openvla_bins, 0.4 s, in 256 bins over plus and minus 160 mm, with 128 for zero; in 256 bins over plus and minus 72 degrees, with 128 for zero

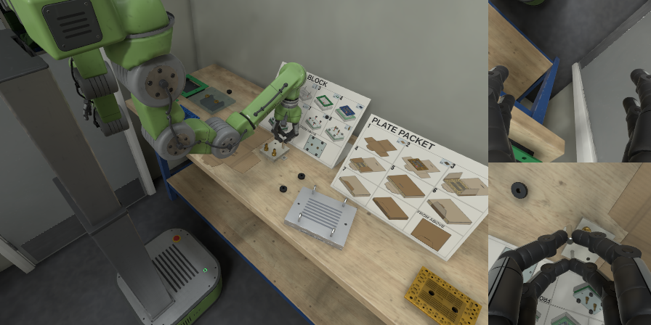R 153 -97 1066, 0 69 72, -96 -20 19, 3, tips 18 -9 146, 18 10 146, -18 5 146, -18 -7 146. L -639 -215 1288, 0 71 71, -100 -1 1, 126, tips 18 74 147, 18 -74 147, -18 -74 147, -18 74 147. Base. Camera 832, 0 -70 -71

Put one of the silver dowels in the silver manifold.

136 170 69 128 128 128 0 128 128 128 128 128 128 128 128 128 128 128 128 128 128 128 128 128 128 255 128 128 128 128 128 128 128 128 128 128 128 128 128 128 128
